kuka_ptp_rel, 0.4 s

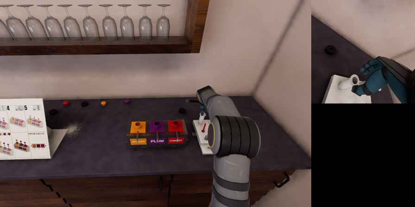R joints 6 30 -5 84 -27 31 39, 611 -134 131, 1 -9 -100, 86 -50 6, 43, tips 13 12 105, 17 67 105, 3 67 106. Torso joints 578. Base. Camera 25 155 662, 78 -3 -63, -4 -100 0

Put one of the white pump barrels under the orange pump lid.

PTP_REL {A1 -1.29, A2 1.93, A3 -1.62, A4 1.60, A5 -1.36, A6 -3.25, A7 2.59}
GRIP(42.3)
